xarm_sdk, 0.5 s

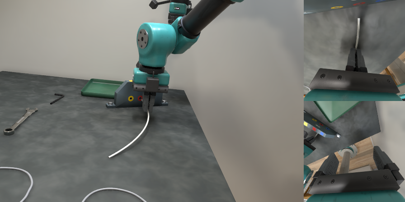R 701 -318 1029, 0 0 -100, 0 -100 0, 94. L 707 -64 837, 1 -4 -100, -91 -41 1, 3. Camera 515 656 1081, 23 -93 -29, -95 -28 11
right.set_servo_cartesian([701.2, -318.3, 1029.4, -180.0, 0.0, 0.0])
right.set_gripper_position(850)
left.set_servo_cartesian([707.0, -63.5, 837.5, 179.6, -2.4, -66.0])
left.set_gripper_position(25)

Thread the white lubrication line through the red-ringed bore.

right.set_servo_cartesian([701.1, -318.2, 1029.4, -180.0, 0.0, 0.0])
left.set_servo_cartesian([716.2, -85.0, 838.1, 179.8, -1.9, -61.7])
left.set_gripper_position(4)
